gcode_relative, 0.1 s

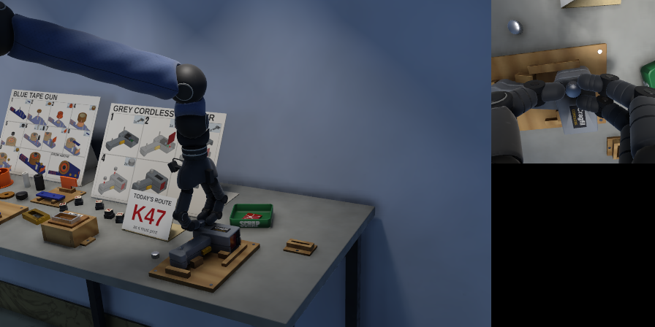R 598 -670 888, 0 0 -100, 66 -75 0, 14, tips 0 -22 159, 15 15 160, -15 15 160. Camera -708 -585 1520, 93 -14 -34, -17 -98 -5

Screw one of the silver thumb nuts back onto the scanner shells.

G91 G1 X0.0 Y0.0 Z0.0 A0.0 B0.0 C-0.2 S10.4
M100 (index) 0.0 -1.5 0.0
M100 (middle) 0.0 -1.5 0.0
